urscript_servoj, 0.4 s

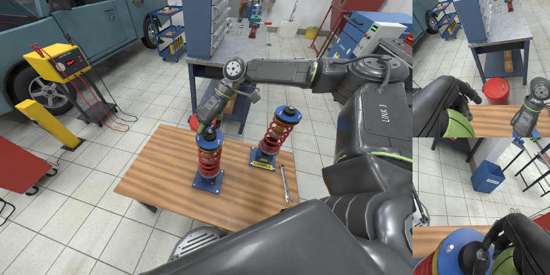R joints 104 51 -107 101 131 -65 -68, 420 -157 1030, 0 -1 -100, -27 96 -1, 6, tips 17 32 106, 18 62 108, 7 44 64, -9 41 57, -21 40 52. L joints 123 18 -61 84 95 -96 72, 405 -35 1403, -8 -36 -93, -98 20 0, 44, tips 15 -6 124, 15 -87 126, 6 -43 74, -10 -40 66, -22 -39 60. Torso joints 459. Base. Camera 96 -27 1424, 60 -22 -77, -34 -94 0
servoj([1.8107, 0.8897, -1.8636, 1.7572, 2.2867, -1.1367, -1.1794]) # right
rq_move(239) # right
set_thumb([0.017, 0.032, 0.106]) # right
set_index([0.018, 0.062, 0.108]) # right
set_middle([0.007, 0.044, 0.064]) # right
set_ring([-0.009, 0.041, 0.057]) # right
set_little([-0.021, 0.040, 0.052]) # right
servoj([2.1550, 0.3069, -1.0656, 1.4720, 1.6580, -1.6673, 1.2490]) # left
rq_move(137) # left
set_thumb([0.015, -0.006, 0.124]) # left
set_index([0.015, -0.087, 0.126]) # left
set_middle([0.006, -0.043, 0.074]) # left
set_ring([-0.010, -0.040, 0.066]) # left
set_little([-0.022, -0.039, 0.060]) # left
set_torso([0.459])
set_base([0.000, 0.000, 0.0000])

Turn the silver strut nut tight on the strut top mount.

servoj([2.0437, 1.0155, -2.1179, 2.0657, 1.8753, -0.7094, -0.2514]) # right
rq_move(255) # right
set_thumb([0.018, 0.037, 0.103]) # right
set_index([0.020, 0.054, 0.104]) # right
set_middle([0.007, 0.045, 0.063]) # right
set_ring([-0.010, 0.041, 0.057]) # right
set_little([-0.021, 0.042, 0.051]) # right
servoj([2.1547, 0.3069, -1.0662, 1.4695, 1.6576, -1.6674, 1.2470]) # left
set_thumb([0.014, -0.006, 0.125]) # left
set_ring([-0.010, -0.040, 0.065]) # left
set_little([-0.021, -0.039, 0.060]) # left
set_base([0.000, 0.000, -0.0004])
